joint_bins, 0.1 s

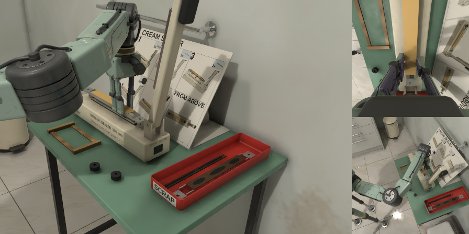R joints 74 100 -81 90 100 -98 -49, 706 -254 109, 0 0 -100, 92 -39 0, 27. Torso joints 530. Base. Camera 11 -690 477, 83 33 -44, 39 -92 5

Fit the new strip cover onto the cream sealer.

128 127 127 128 127 129 128 0 128 128 128 128
